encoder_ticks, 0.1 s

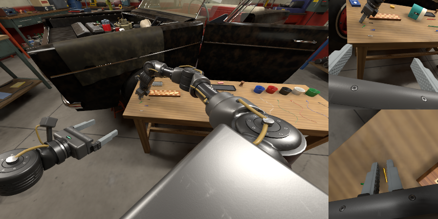R joints 75 34 -72 61 -66 -17 89, 720 -320 15, 40 13 -91, 32 -95 0, 15. L joints 60 28 -51 137 -63 -31 -73, 443 -17 210, 37 -83 -41, -91 -42 4, 110. Torso joints 587. Camera 111 -50 563, 53 -43 -73, -64 -77 0
2897,2436,1224,2739,1302,1859,3060,15,2736,2366,1473,3607,1331,1692,1212,110,587

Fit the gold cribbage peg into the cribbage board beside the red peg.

2896,2435,1223,2738,1304,1859,3059,0,2736,2366,1473,3605,1331,1693,1211,110,587
